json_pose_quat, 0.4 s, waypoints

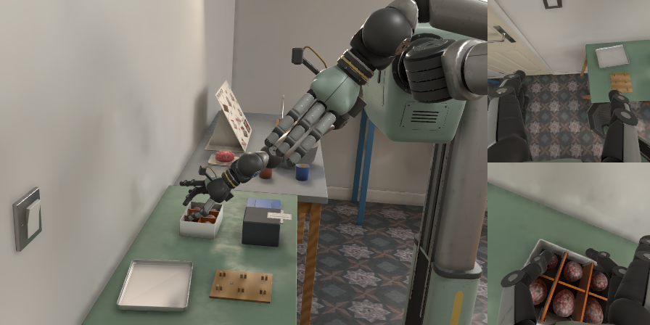R 583 -273 67, 77 0 -64, 23 -93 27, 54, tips 0 -36 145, 23 102 129, 0 35 146, -23 102 129. L 378 437 495, 60 -5 -80, -22 -97 -11, 126, tips 0 76 145, 23 -74 147, 0 -74 147, -23 -74 147. Base. Camera 492 1367 754, -4 -95 -31, -100 3 5
{"right": {"position": [0.583, -0.273, 0.067], "rotation": [0.075, 0.892, 0.164, 0.415], "gripper": 0.054, "thumb": [0.000, -0.036, 0.145], "index": [0.023, 0.102, 0.129], "middle": [0.000, 0.035, 0.146], "ring": [-0.023, 0.102, 0.129]}, "left": {"position": [0.378, 0.437, 0.495], "rotation": [0.016, -0.941, 0.121, -0.317], "gripper": 0.126, "thumb": [0.000, 0.076, 0.145], "index": [0.023, -0.074, 0.147], "middle": [0.000, -0.074, 0.147], "ring": [-0.023, -0.074, 0.147]}, "base": [0.000, 0.000, 0.000]}

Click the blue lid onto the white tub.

{"right": {"position": [0.583, -0.277, 0.081], "rotation": [0.079, 0.893, 0.161, 0.412], "gripper": 0.055, "thumb": [0.000, -0.037, 0.145], "index": [0.023, 0.102, 0.130], "ring": [-0.023, 0.102, 0.130]}, "left": {"position": [0.379, 0.437, 0.496], "rotation": [0.016, -0.940, 0.122, -0.317]}}
